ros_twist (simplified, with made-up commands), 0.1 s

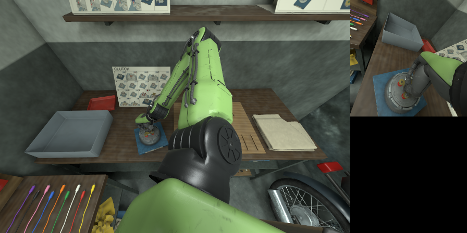R 383 -318 129, -1 9 -100, 100 0 -1, 1, tips 18 33 106, 19 55 108, 6 45 64, -10 43 57. Base. Head -66 52. Camera 81 -69 709, 25 -56 -79, -91 -41 0

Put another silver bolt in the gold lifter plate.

twist: {linear: {x: 0.012, y: 0.007, z: -0.038}, angular: {x: -0.03, y: -0.05, z: -0.02}}
gripper: {position: 0.000}
thumb: {thumb_x: 0.000, thumb_y: 0.000, thumb_z: 0.000}
index: {index_x: 0.000, index_y: 0.000, index_z: 0.000}
middle: {middle_x: 0.000, middle_y: 0.000, middle_z: 0.000}
ring: {ring_x: 0.000, ring_y: 0.000, ring_z: 0.000}
cmd_vel: {linear: {x: 0.000, y: 0.000}, angular: {z: 0.00}}
head: {pan: 0.00, tilt: 0.00}
